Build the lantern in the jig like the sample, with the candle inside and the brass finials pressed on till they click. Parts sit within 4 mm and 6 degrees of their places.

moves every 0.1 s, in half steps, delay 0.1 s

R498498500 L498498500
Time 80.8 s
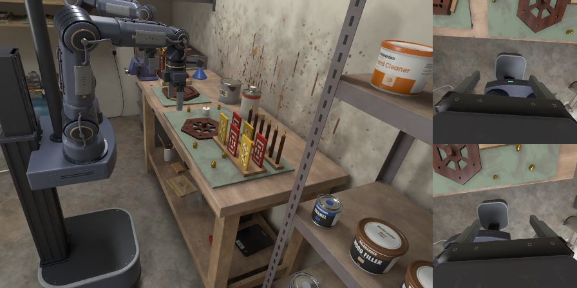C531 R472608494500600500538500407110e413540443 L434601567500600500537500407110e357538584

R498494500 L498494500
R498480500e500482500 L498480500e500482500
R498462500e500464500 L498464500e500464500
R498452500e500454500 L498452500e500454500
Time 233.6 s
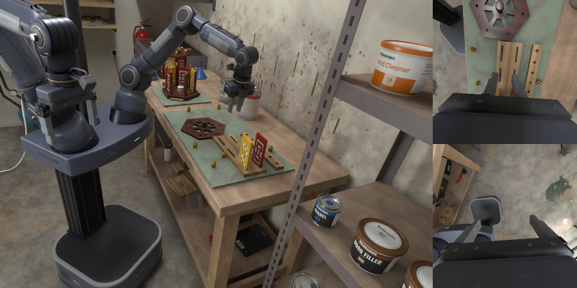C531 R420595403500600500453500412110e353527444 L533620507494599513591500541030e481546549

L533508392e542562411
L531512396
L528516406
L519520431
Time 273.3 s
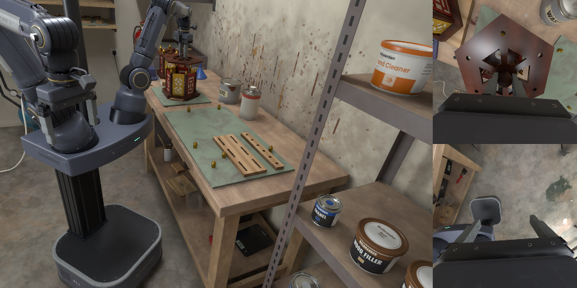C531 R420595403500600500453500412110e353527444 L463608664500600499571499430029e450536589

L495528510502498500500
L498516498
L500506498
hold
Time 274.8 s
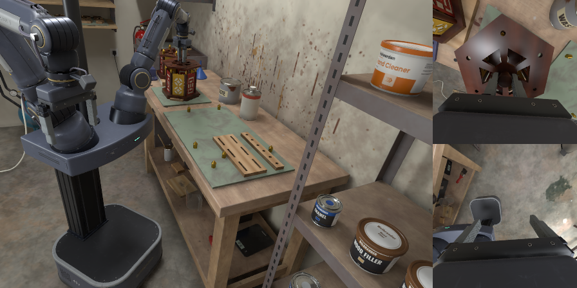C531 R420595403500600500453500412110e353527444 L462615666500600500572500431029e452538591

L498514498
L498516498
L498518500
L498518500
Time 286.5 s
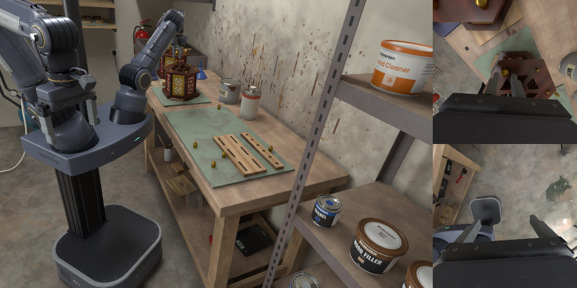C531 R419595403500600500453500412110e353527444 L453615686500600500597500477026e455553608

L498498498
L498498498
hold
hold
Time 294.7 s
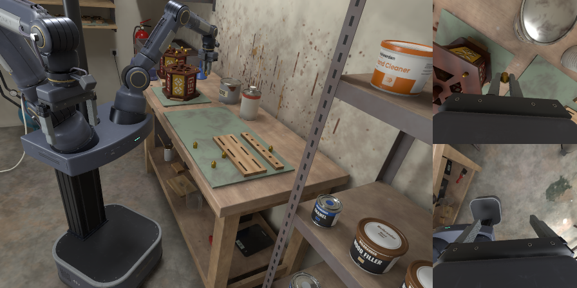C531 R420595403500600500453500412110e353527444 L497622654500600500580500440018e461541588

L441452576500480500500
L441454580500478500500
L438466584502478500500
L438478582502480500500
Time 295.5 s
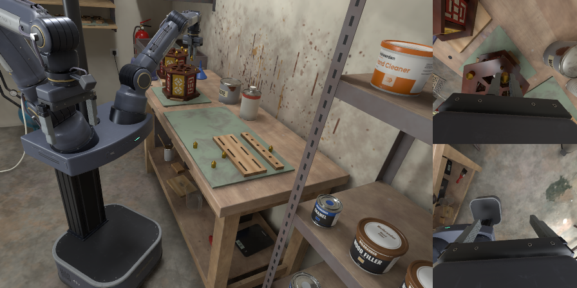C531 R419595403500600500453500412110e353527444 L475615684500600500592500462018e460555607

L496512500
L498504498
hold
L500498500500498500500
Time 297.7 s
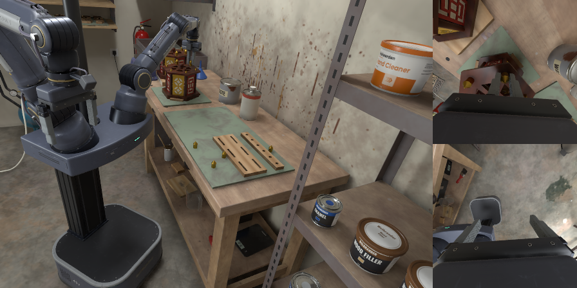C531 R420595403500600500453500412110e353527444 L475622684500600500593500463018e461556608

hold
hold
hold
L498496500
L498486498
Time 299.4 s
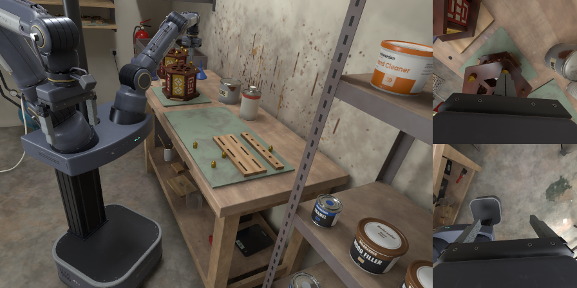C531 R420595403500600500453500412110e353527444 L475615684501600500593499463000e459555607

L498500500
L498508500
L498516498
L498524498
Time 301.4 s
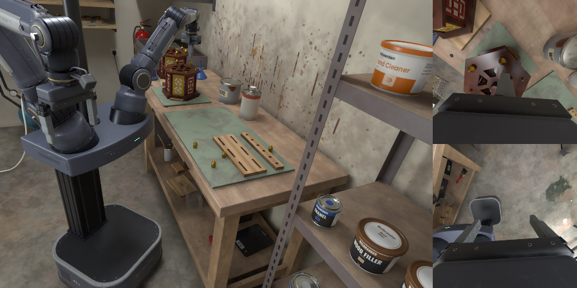C531 R420595403500600500453500412110e353527444 L474610673501600500588499453000e457544596

L484522383500532500540
L488526383500532502529
L492528383498532502500
L494528383498532502500
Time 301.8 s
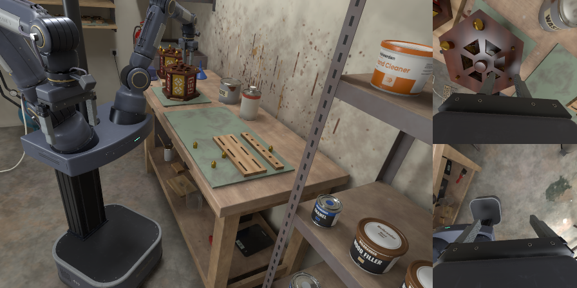C531 R420595403500600500453500412110e353527444 L472615649500600500574500433042e442530581

L496528383498532500500
L500528384500532500500
L504528384500532500500
L505526386498530500500
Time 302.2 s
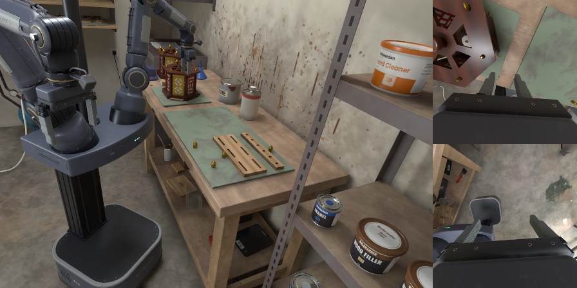C531 R419595403500600500453500412110e353527444 L472621624500600501556501417042e424525574

L509526388498530502500
L511528387498532502500
L513528387498532500500
L516528385498532500500
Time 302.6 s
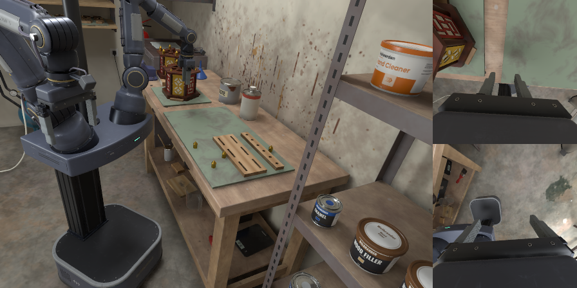C531 R419595403500600500453500412110e353527444 L475627600500600500536500407042e415525574

L517528389500532500500
L519528387500532500500
L521528387498530500500
L521528387498532500500
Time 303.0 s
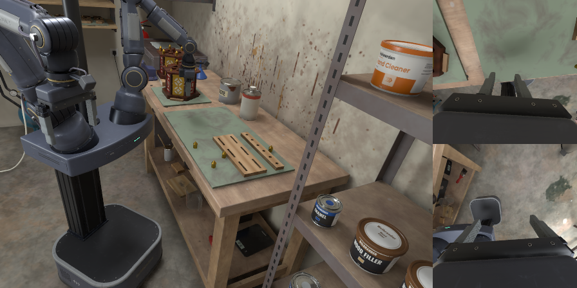C531 R419595403500600500453500412110e353527444 L479633576500600501514501401042e418526576

L521526389498532500500
L521528387498532500500
L523528389498530500500
L523528387498530500500
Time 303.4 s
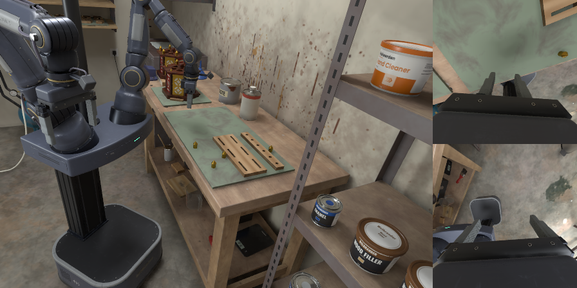C531 R419595403500600500453500412110e353527444 L484639553500600501491501400042e433527578

L523526387498532500500
L521528389498532500500
L521528391498530500500
L521528389500530500500
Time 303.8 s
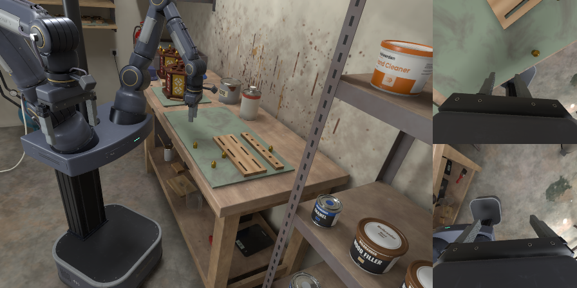C531 R420595403500600500453500412110e353527444 L489645529500600500468500405042e454531572

L521532399500530500500
L515534417498524498500
L510532447498516498500
L504526476
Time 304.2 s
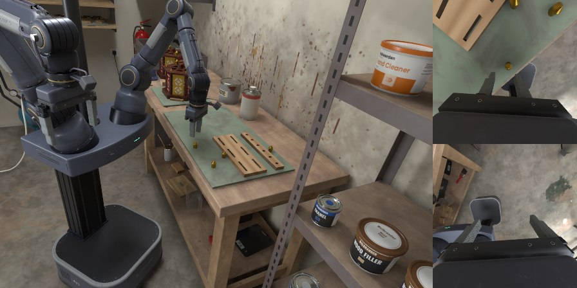C531 R420595403500600500453500412110e353527444 L493652511500600500452500412042e469537561

L500516494
L500506498498500500500
hold
hold
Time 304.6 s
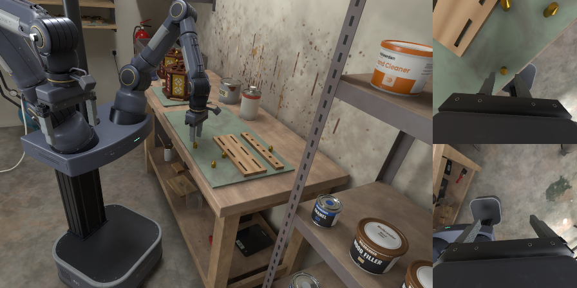C531 R419595403500600500453500412110e353527444 L493654510500600500451500413042e471538559

hold
hold
L498500504
L498500506
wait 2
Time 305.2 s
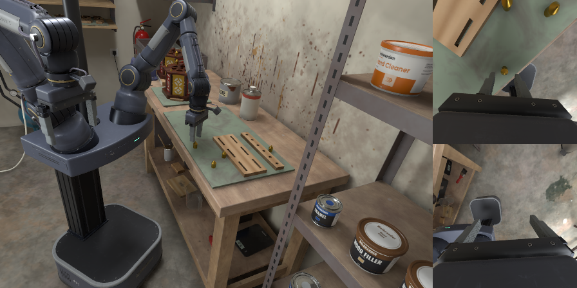C531 R420595403500600500453500412110e353527444 L493654511500600500451500413042e471538560

hold
L500506502
L500516502
L500530502
L500538502
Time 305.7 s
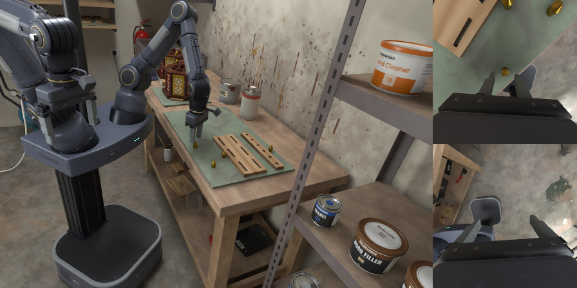C531 R420595403500600500453500412110e353527444 L494658511500600500451500413042e473540558

L500534502
L498524502e519514491
L498510500e512510499
hold
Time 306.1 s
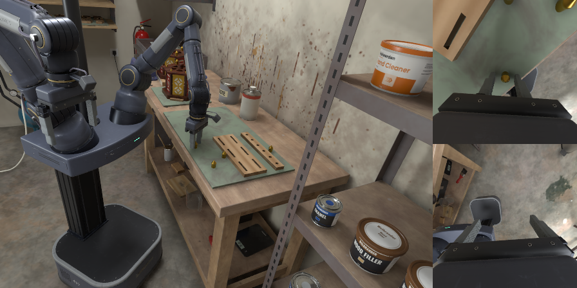C531 R420595403500600500453500412110e353527444 L493663511500600500451500413042e477543556

hold
L498500502500500500460
L498500502500500500460
L500498502500500500460
L500498502
hold
L498500500500500500472
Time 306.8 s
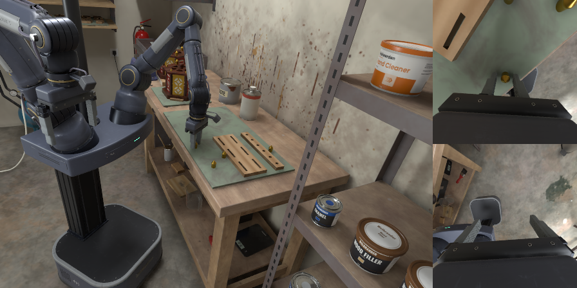C531 R420595403500600500453500412110e353527444 L494663511500600500451500413021e477543557

hold
hold
L498498502
L498488504
L495476510500498500500
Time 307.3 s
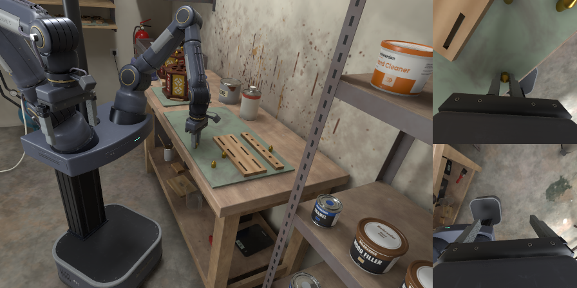C531 R420595403500600500453500412110e353527444 L494663511500600500451500413018e476542557

L488468531500492500500
L480462559500484500500
L472462584500476500500
L467464598500472500500
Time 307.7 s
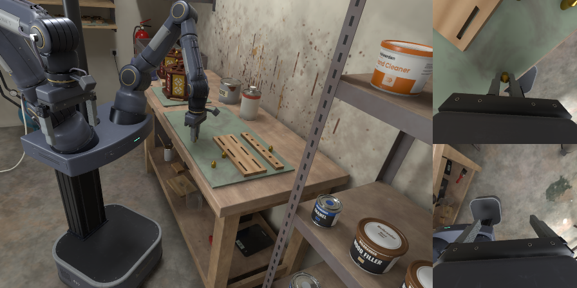C531 R420595403500600500453500412110e353527444 L491656520500600500459500409018e466536566

L465464602500472500500
L465464604500470500500
L463464606502470500500
L463466606502470500500
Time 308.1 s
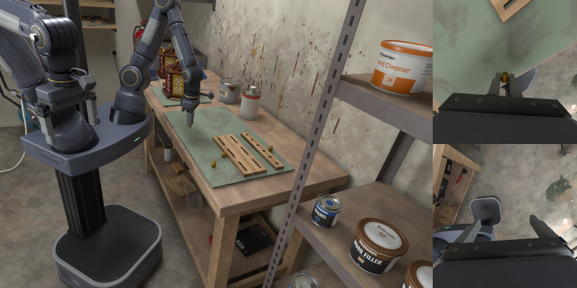C531 R420595403500600500453500412110e353527444 L484649541500600499479499402018e444529576

L463466606500470500500
L465466604500470502500
L465464606500470500500
L467464602502472500500
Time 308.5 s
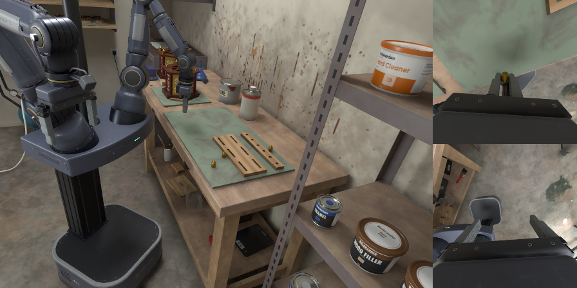C531 R419595403500600500453500412110e353527444 L476642563500600499501499400018e421526577

L467464604502472500500
L467464606502470502500
L465466608502470502500
L467466606502470500500
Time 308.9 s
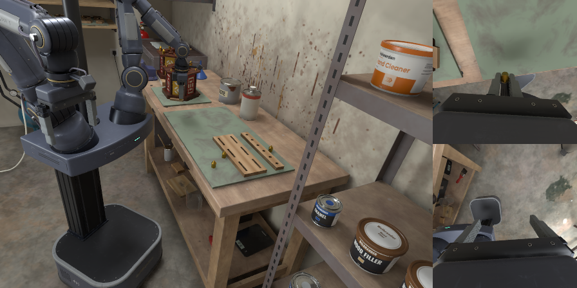C531 R419595403500600500453500412110e353527444 L468634585500600499522499403018e408526572

L467466606502470500500
L467464608502470502500
L467466606502470502500
L467466606502470502500
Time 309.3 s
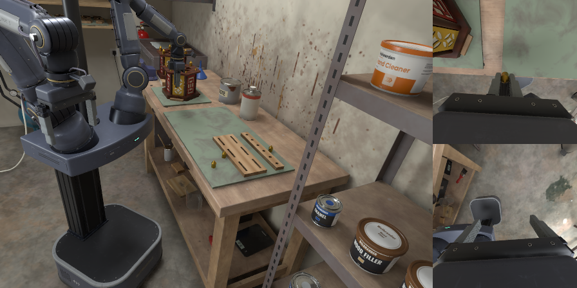C531 R419595403500600500453500412110e353527444 L461627607500600499543499410018e407525570

L465466606500470500500
L465464606500472500500
L467464606502472500500
L467466606502470500500
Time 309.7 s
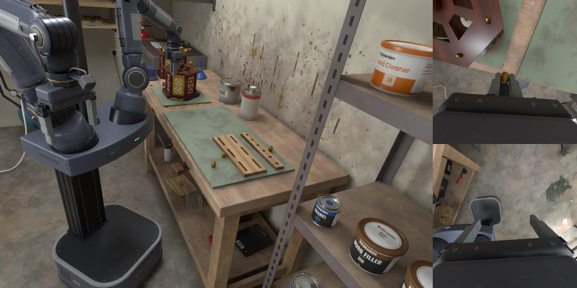C531 R419595403500600500453500412110e353527444 L453620629501600499561499421018e417525572

L467468604502470500500
L465466602502470502500
L465470604502470502500
L467478602500472500500e632558565
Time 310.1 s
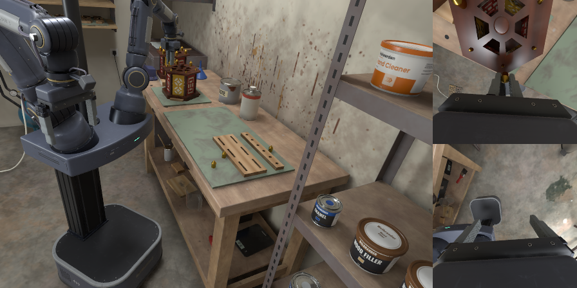C531 R419595403500600500453500412110e353527444 L446612651500600500577500437018e440529580

L472498590500476500500
L477516571502480500500
L485524539502488498500
L493524514
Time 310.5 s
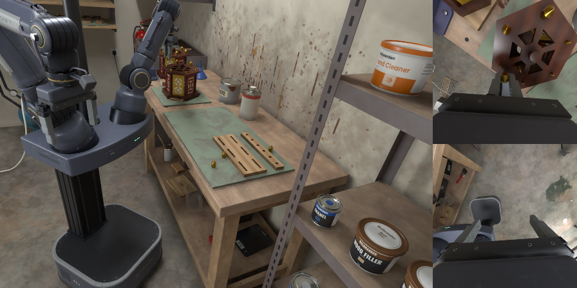C531 R420595403500600500453500412110e353527444 L441613668500600500587500450018e454540593

L498516502
L498508498
hold
hold
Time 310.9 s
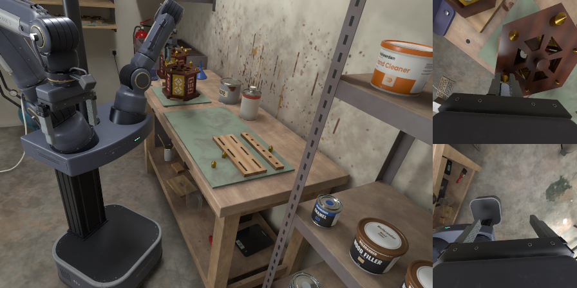C531 R419595403500600500453500412110e353527444 L440617669500600500587500451018e455541594

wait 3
L498498498
hold
hold
L500498498
hold
L498500498
L498504500
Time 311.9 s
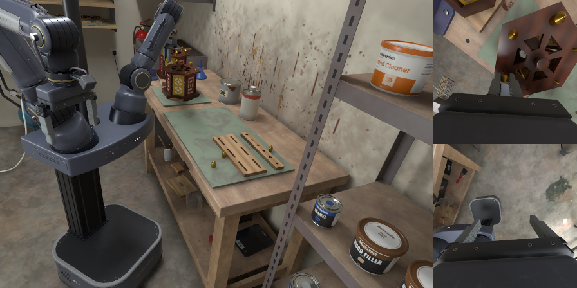C531 R419595403500600500453500412110e353527444 L440617668500600500587500451018e455541594

L498510500
L498514500
L498516500
L498518498
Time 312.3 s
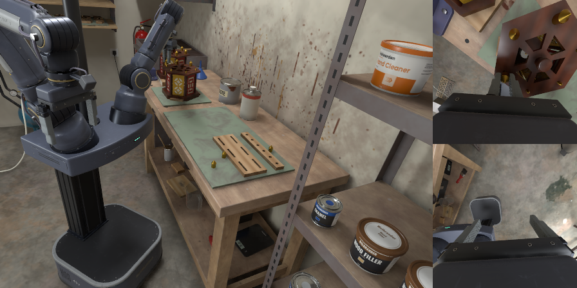C531 R419595403500600500453500412110e353527444 L440619669500600500587500451018e455542595

L500516498500500500510
L500510498500500500508
hold
hold
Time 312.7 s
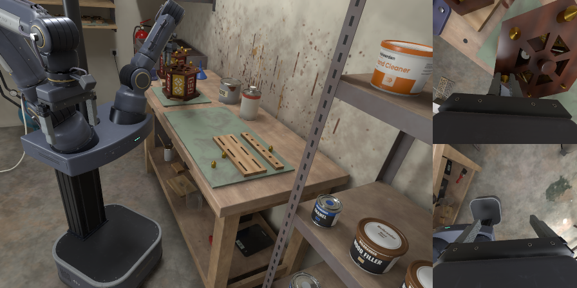C531 R420595403500600500453500412110e353527444 L440622669500600500587500451018e456542595

hold
hold
L498496500
L498486500
L500474500
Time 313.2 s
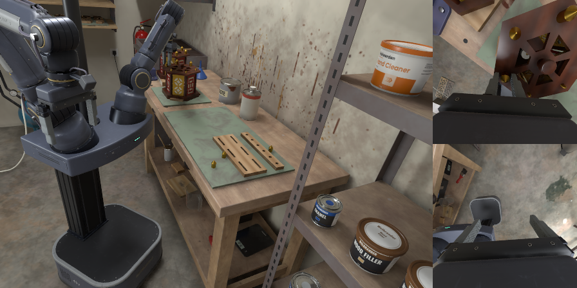C531 R419595403500600500453500412110e353527444 L440621669500600500587500451026e456542595

L500468498
L498470498
L498480498
hold
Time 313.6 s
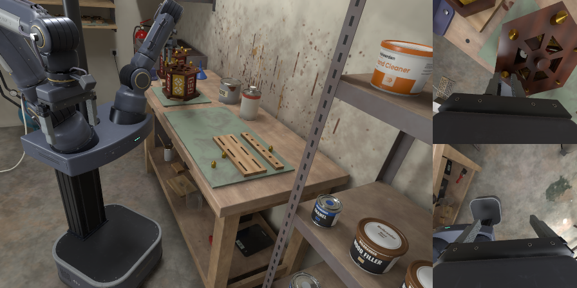C531 R419595403500600500453500412110e353527444 L440616669500600500587500451026e454540593

hold
L498500500500500500474
hold
hold
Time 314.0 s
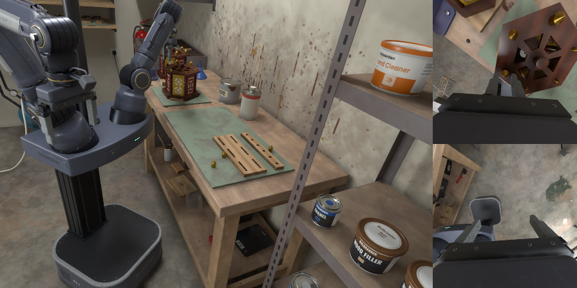C531 R419595403500600500453500412110e353527444 L440615669500600500587500451019e454541593

hold
hold
hold
hold
L498506498
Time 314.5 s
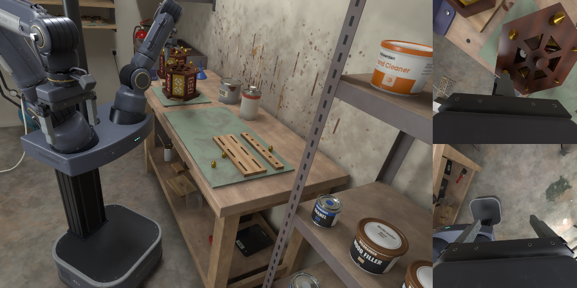C531 R419595403500600500453500412110e353527444 L440615669500600500587500451000e454541593

L498514498
L500520500
L500524500
L500530498
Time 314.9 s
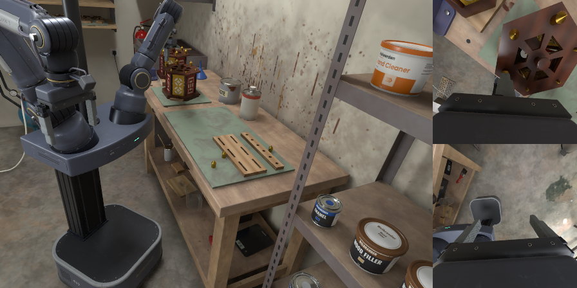C531 R419595403500600500453500412110e353527444 L440617669500600501587500451000e454541594

L502534498
hold
hold
hold
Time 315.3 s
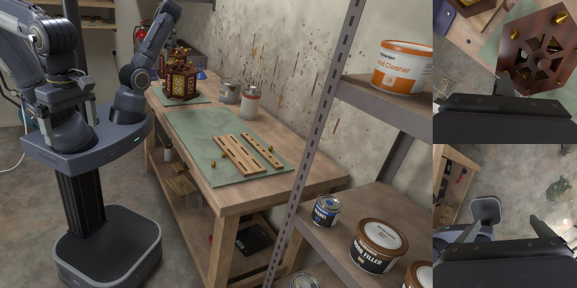C531 R419595402500600500453500412110e353527444 L440617669501600502587500451000e454541594

L502512498
L504492498
L504480496
L505474488500502502540
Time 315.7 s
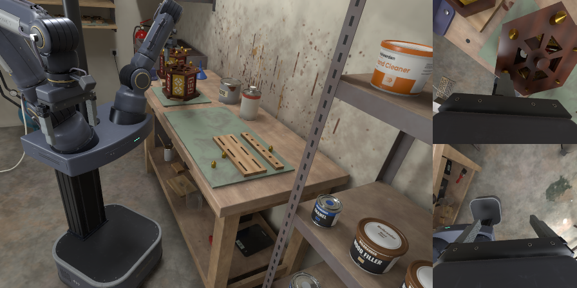C531 R420595403500600500453500412110e353527444 L441615668500600500587500451000e454540593

L514480465500504500540
L526490440500506500540
L538502414500508500540
L542512403500510500537
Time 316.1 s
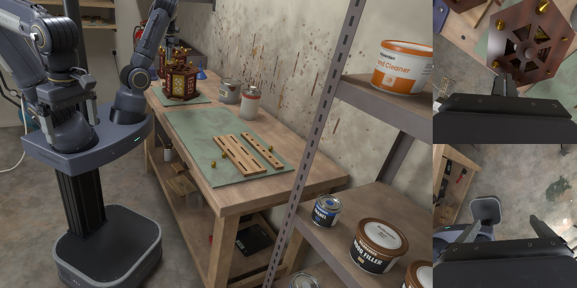C531 R420595403500600500453500412110e353527444 L446613657500600500585500447019e445531582

L547516395498510500500
L545514397498510500500
L545514399500510500500
L547514397500512500500
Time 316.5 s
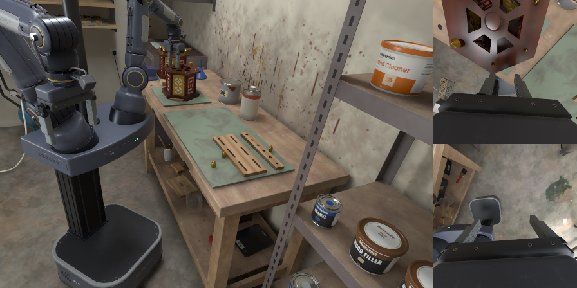C531 R419595403500600500453500412110e353527444 L456616635500600500580500441042e419525575

L547514399500510500500
L549516397498510500500
L549516395498510500500
L547516399498510500500
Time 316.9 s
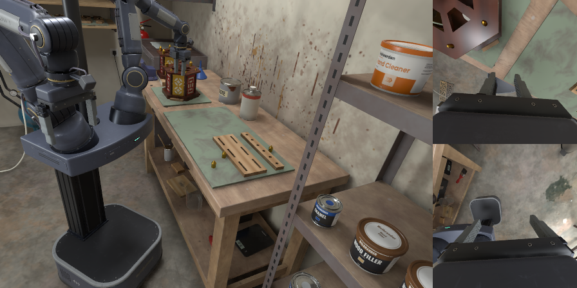C531 R419595403500600500453500412110e353527444 L467620614500600501576501435042e410526573

L547516397498510500500
L547516399498510500500
L547516397498512500500
L547516399498512500500
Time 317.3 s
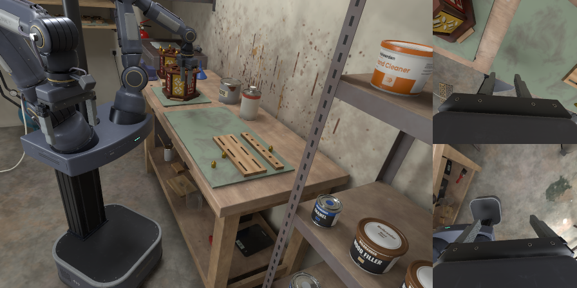C531 R419595403500600500453500412110e353527444 L477623592500600501570501429042e411526575

L547516397498510500500
L547514399498510500500
L549514397500510500500
L549516397500510498500
